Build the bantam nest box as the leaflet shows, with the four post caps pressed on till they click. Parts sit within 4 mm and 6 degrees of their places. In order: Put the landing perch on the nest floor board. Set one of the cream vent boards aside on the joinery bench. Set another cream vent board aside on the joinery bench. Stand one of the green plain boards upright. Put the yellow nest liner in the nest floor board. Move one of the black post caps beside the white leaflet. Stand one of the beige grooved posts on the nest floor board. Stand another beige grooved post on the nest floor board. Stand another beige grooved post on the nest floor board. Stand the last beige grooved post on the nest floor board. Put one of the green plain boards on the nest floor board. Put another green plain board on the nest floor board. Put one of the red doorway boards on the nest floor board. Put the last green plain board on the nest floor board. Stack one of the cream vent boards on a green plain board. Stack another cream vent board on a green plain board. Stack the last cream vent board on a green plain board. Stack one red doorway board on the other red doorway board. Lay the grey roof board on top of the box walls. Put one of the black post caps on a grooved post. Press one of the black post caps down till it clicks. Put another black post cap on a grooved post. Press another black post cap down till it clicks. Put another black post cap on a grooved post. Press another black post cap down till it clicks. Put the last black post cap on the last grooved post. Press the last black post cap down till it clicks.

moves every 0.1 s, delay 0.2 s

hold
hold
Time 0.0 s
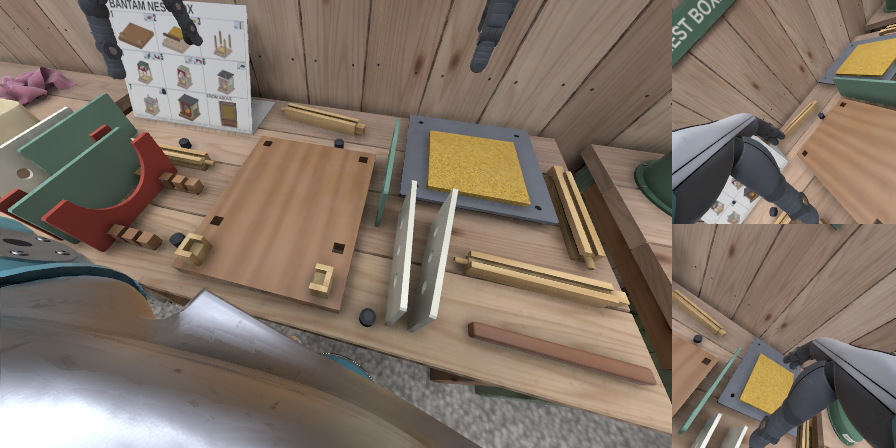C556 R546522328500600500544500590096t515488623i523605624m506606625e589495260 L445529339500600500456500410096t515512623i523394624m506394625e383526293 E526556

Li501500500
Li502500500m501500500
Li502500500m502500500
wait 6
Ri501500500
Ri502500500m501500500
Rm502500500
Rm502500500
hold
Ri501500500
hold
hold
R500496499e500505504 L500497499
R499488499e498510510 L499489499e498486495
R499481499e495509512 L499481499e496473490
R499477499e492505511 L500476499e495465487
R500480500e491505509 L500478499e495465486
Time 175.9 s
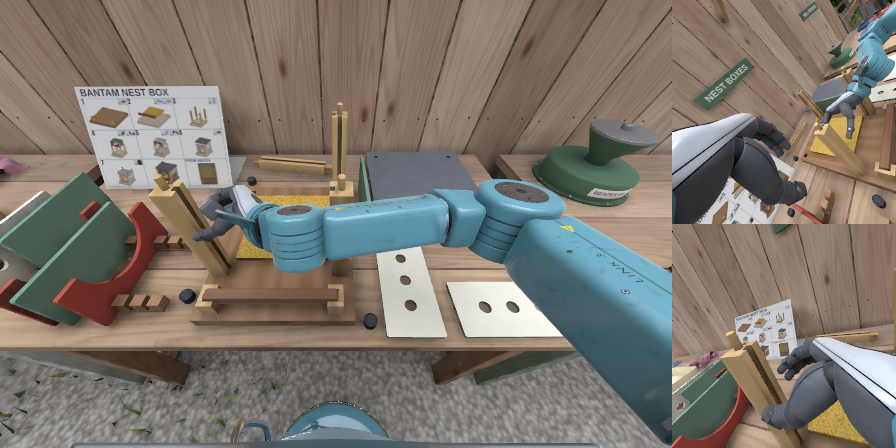C547 R448571318412548497497500600051t515514624i524579626m506580625e563554303 L404529300514597520445525420050t515486624i524421625m507420625e369532218 E500548

R536458496504497492500
R537458496504496492500
R538460495505496491500
R540462495505496491500e537461484
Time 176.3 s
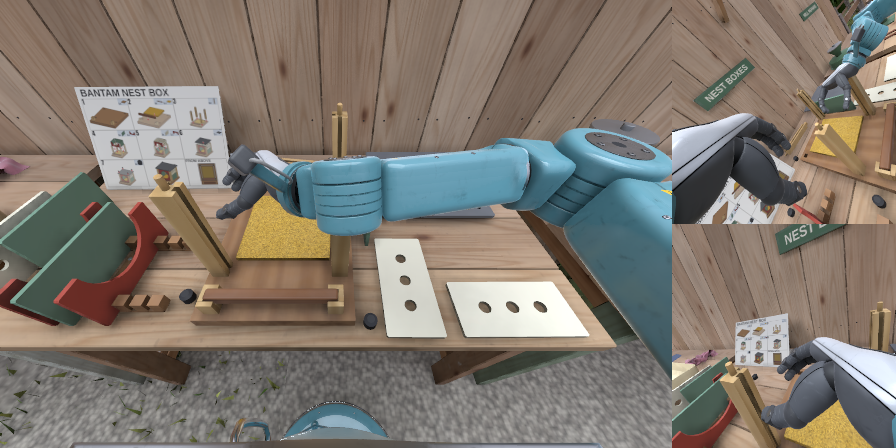C547 R464555317417556497493495600051t515514624i524579626m506580625e577537303 L404529300514597521445525420050t515486624i524421625m507420625e369532218 E500548

R542465495505497491500e540463479
R545470495504497492500
R548474494504496492500
R550480494504496491500
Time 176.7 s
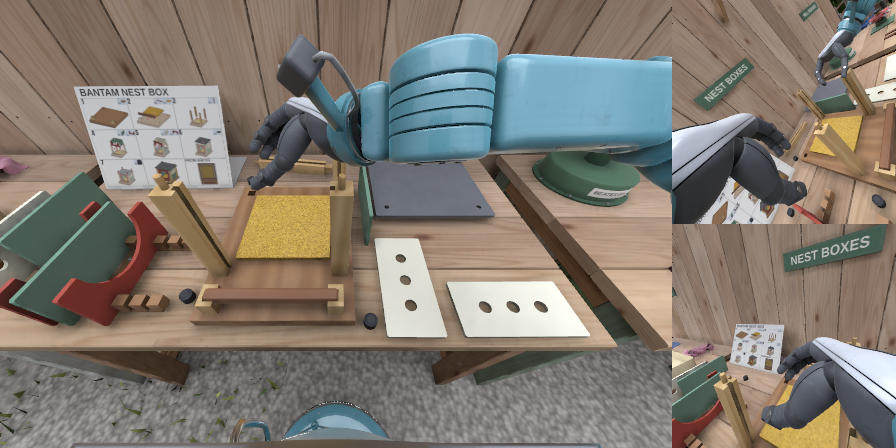C547 R481539315425566498487489599051t515514624i524579626m506580625e593521297 L404529300514597520445525420050t515486624i524421625m507420625e369532218 E500548

R551484494505496491500
R552489493505497491500
R553493493504497491500e540503461
R554497494504497492500
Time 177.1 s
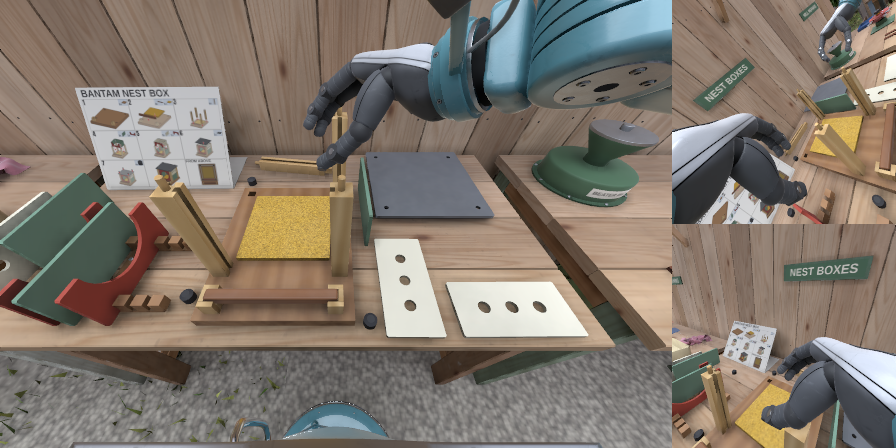C547 R502531312433574499481484597051t515514624i524579626m506580625e611516284 L404529300514597520445525420050t515486624i524421625m507420625e369532218 E500548

R553499494504496492500
R553499493504496491500
R554499493505496491500
R554500494505497491500
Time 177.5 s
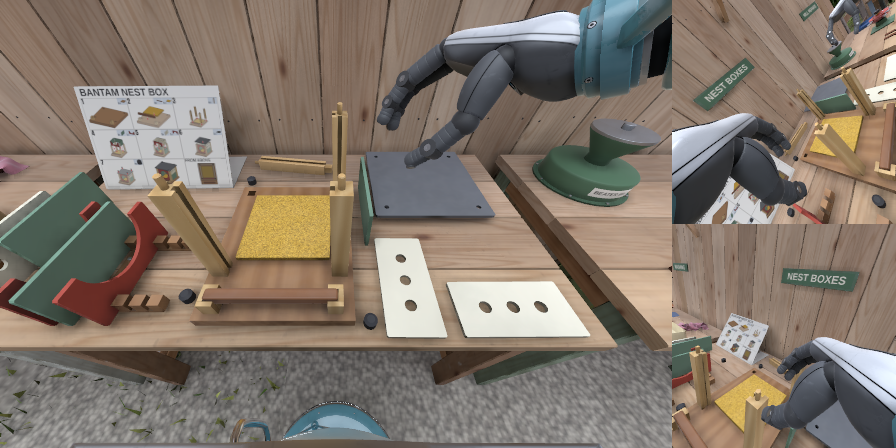C547 R525528309442582501474480595051t515514624i524579626m506580625e626519267 L404528300514597520445525420050t515486624i524421625m507420625e369532218 E500548

R554500494505497491500
R553500493504496491500
R553500493505496490500
R553500493505496490500
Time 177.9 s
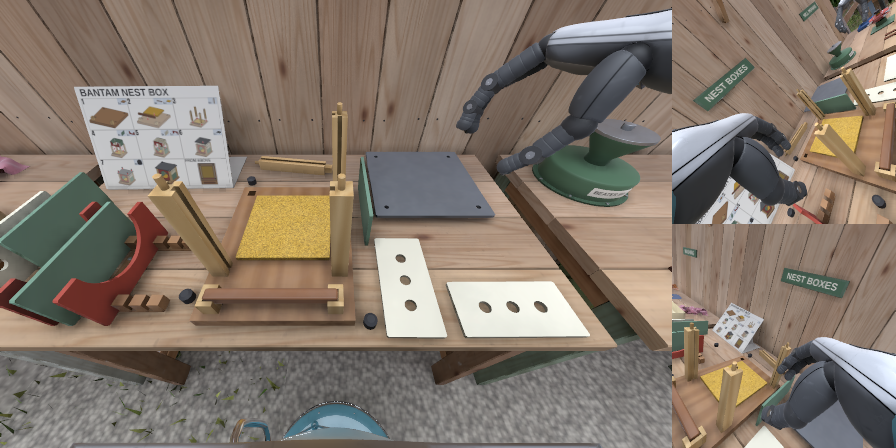C547 R548529307452588505468477592051t515514624i524579626m506580625e636526250 L404528300514597520445525420050t515486624i524421625m507420625e369532218 E500548

R554499493506496490500
R554500493506496489500
R553500493506496488500
R552500494506495488500
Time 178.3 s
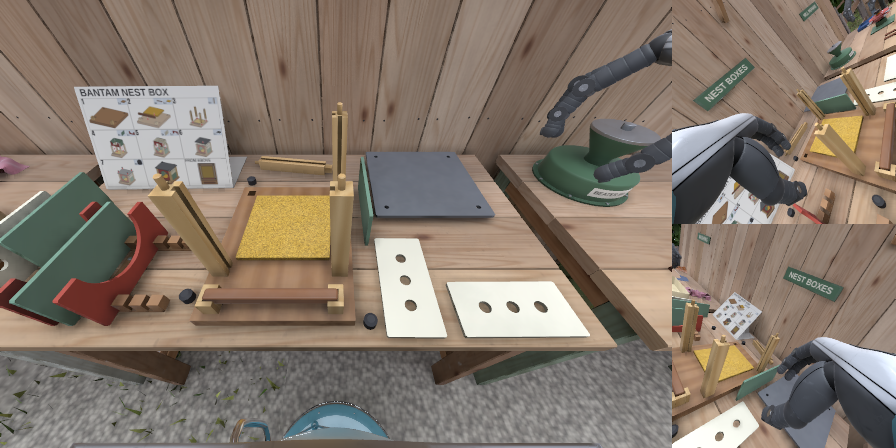C547 R571529304464593510459475588051t515514624i524579626m506580625e639532235 L404528300514597520445525420050t515486624i524421625m507420625e369532218 E500548

R551500494506495488500
R545500494505496490500
R534500495504497492500e500506492
R521500497503498494500e501504498
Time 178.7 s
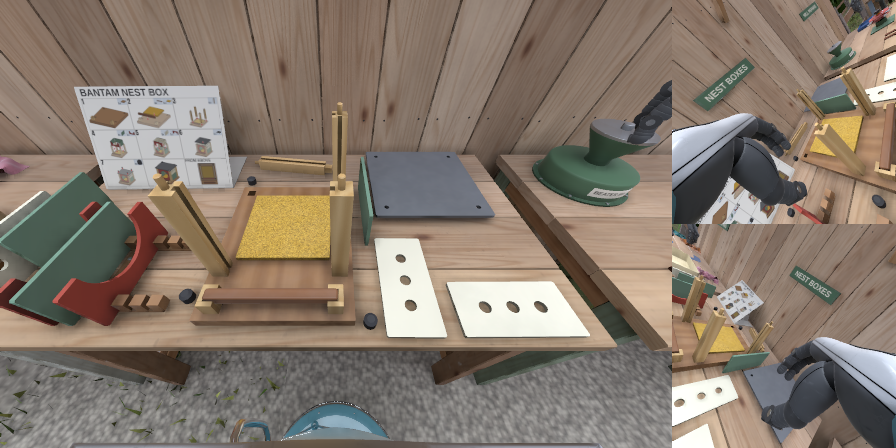C547 R594529302478596517450474582051t515514624i524579626m506580625e640535225 L404528300514597520445525420050t515486624i524421625m507420625e369532218 E500548

R509500499
hold
hold
hold
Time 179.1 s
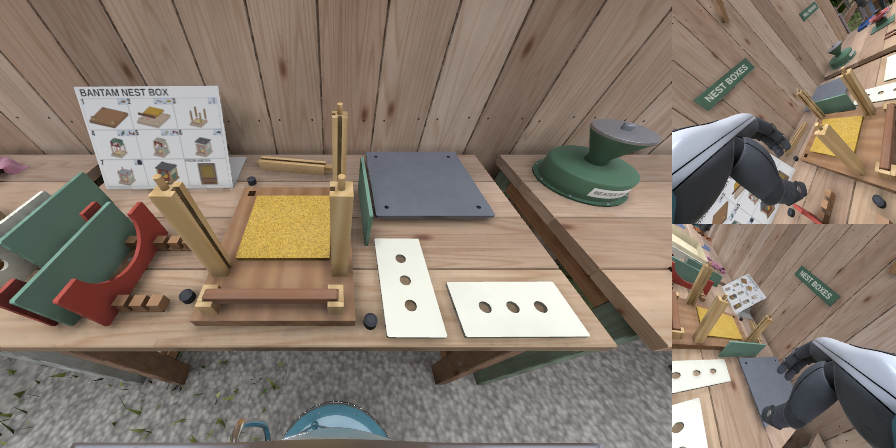C547 R604529300486597521445475580051t515514624i524579626m506580625e639537222 L404529300514597520445525420050t515486624i524421625m507420625e369532218 E500548

B501500499
B504507490
B511520475
B519533458
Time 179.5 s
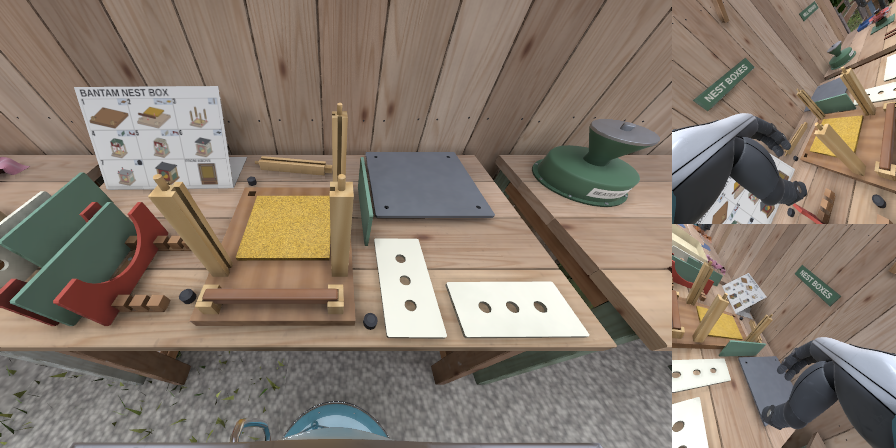C547 R604529300486597521445475580051t515514624i524579626m506580625e639537223 L404529300514597520445525420050t515486624i524421625m507420625e369532218 E500548

B525543445
B528547438
B529547438
B526542445
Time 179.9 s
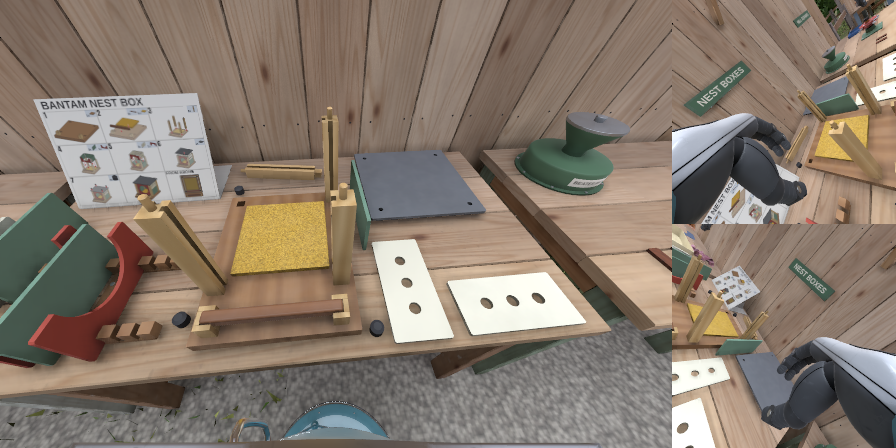C547 R604529300486597521445475580051t515514624i524579626m506580625e640537223 L404529300514597521445525420050t515486624i524421625m507420625e369532218 E500548

B519533457
B511520473
hold
hold
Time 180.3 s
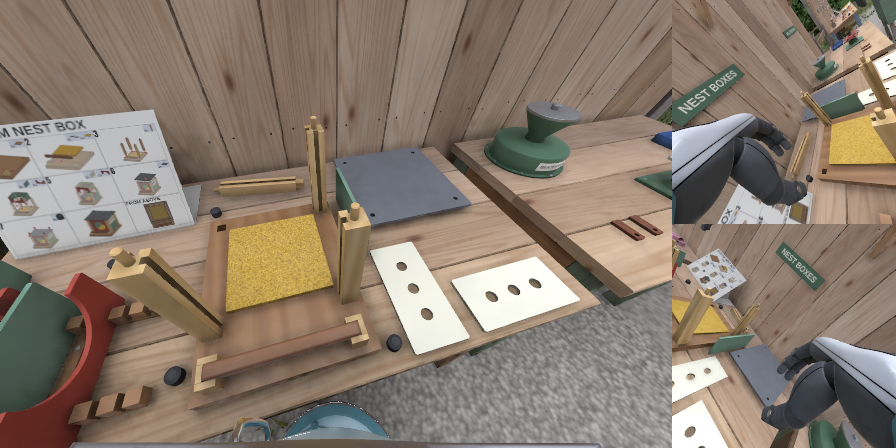C548 R604529300486597520445475580051t515514624i524579626m506580625e640537222 L404529300514597520445524420050t515486624i524421625m507420625e370532218 E500548

hold
hold
hold
hold
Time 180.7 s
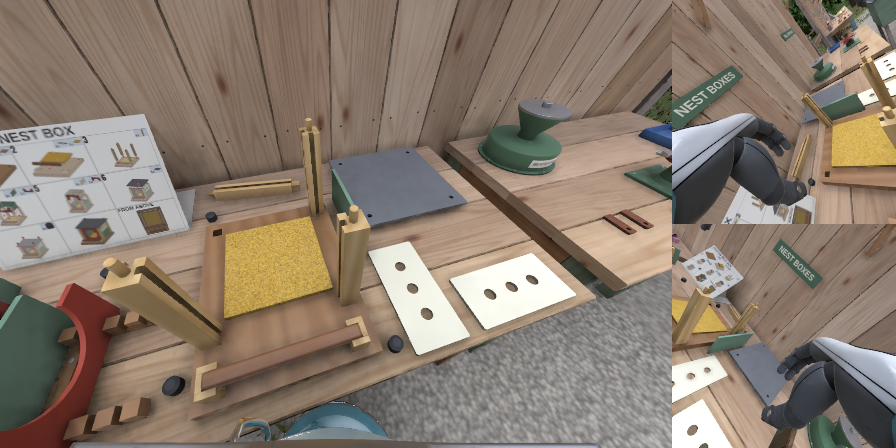C547 R604529300486597521445475580051t515514624i524579626m506580625e639537223 L404529300514597520445525420050t515486624i524421625m507420625e368532218 E500548

hold
L502507508499498499500t500504500i500497500m500497500
L504515519498496499500t500505500i500495500m500496500
L507523530497494498500
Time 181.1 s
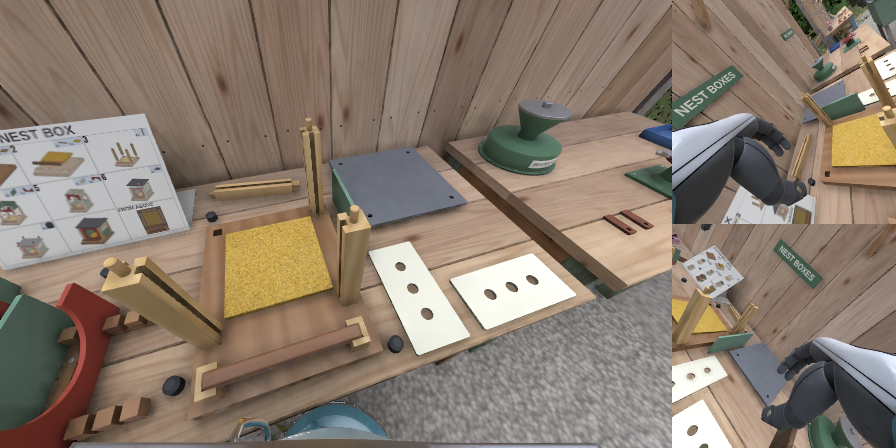C547 R604529300486597520445475580051t515514624i524579626m506580625e639537223 L404529300514597520445525420050t515486624i524421625m507420625e369532218 E500548

L510528537497492498500
L511532541497491498500
L511533543496490497500
L510533543496490497500
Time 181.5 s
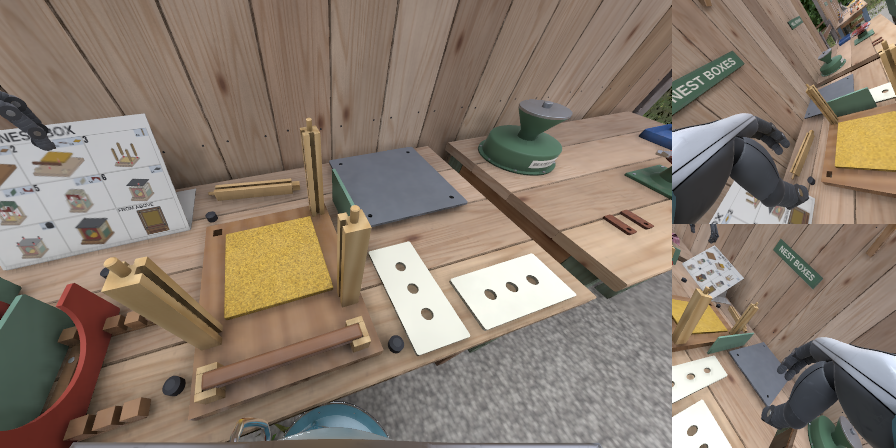C547 R604529300486597520445475580051t515514624i524579626m506580625e639537223 L406537311515597518453523415059t515490624i524416625m507416625e368532224 E500548

L510533543497490497500
L510534543497490498500
L510533543497490498500
L511533544496491497500
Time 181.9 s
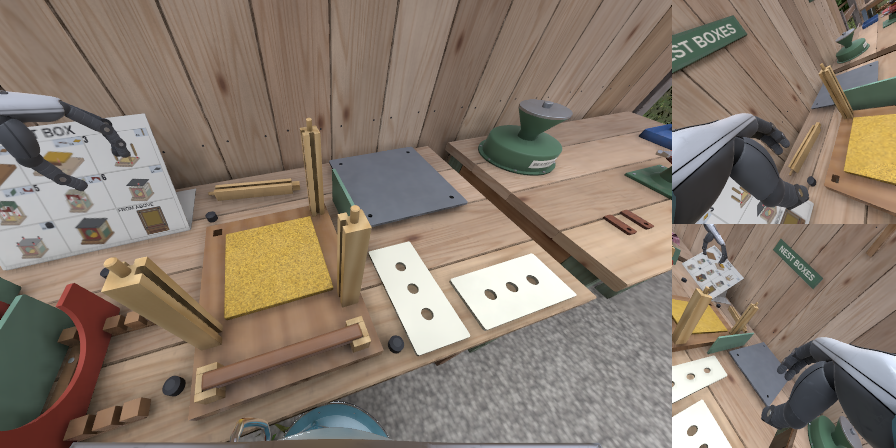C547 R604529300486597520445475580051t515514624i524579626m506580625e639537222 L411551328516598514466519408059t515490624i524416625m507416625e369535238 E500548

L511533544496490497500
L510534543496490498500e514512536
L510533543497490498500e517510537
L510533543497490498500
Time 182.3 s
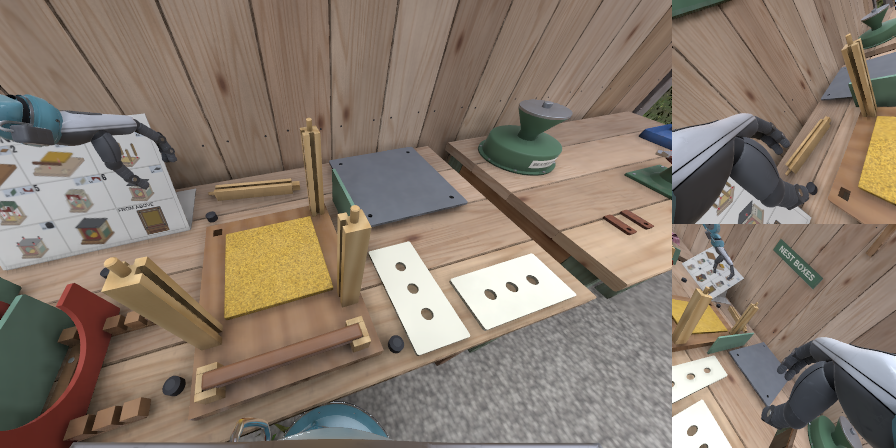C547 R604529300486597520445475580051t515514624i524579626m506580625e639537223 L415565346519598510479514403059t515490624i524416625m507416625e373541254 E500548

L510534544497490497500
L510534544497490497500
L510533543497490498500
L511533542496490498500
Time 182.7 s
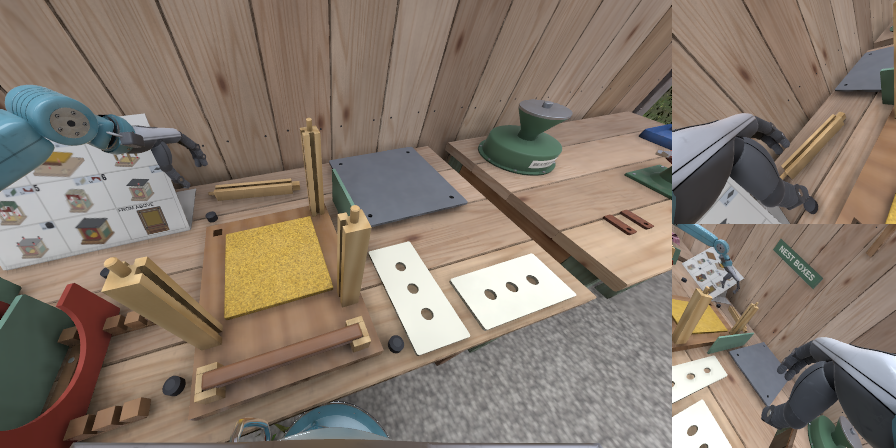C547 R604529300486597520445475580051t515514624i524579626m506580625e639537222 L420579364521597507493509401059t515490624i524416625m507416625e381546270 E500548

L511534542496491498500
L510534539497491498500
L509532534498492498500
L508528524499494499500
